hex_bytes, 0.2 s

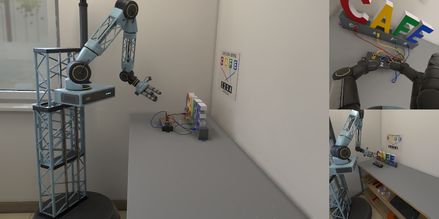R -41 452 2130, 79 60 -14, 9 -35 -93, 25, tips 0 -25 158, 30 123 159, 0 23 160, -30 124 157. Base. Camera 630, 1 24 97, 100 -4 0

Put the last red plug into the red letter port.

done
